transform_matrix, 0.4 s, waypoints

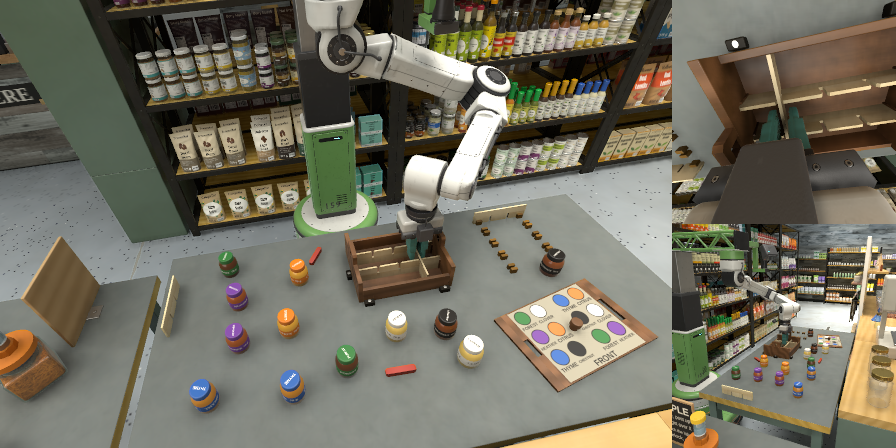R 631 110 42, 0 0 -100, 0 -100 0, 16. Base. Camera 1214 -148 689, -75 9 -66, 17 98 -7
matrix: 1.000 -0.004 -0.001 0.631 -0.004 -1.000 0.002 0.110 -0.001 -0.002 -1.000 0.042; gripper: 0.016
base: 0.000 0.000 0.000

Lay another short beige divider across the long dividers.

matrix: 0.997 0.073 0.000 0.623 0.073 -0.997 0.002 0.130 0.000 -0.002 -1.000 0.120; gripper: 0.022
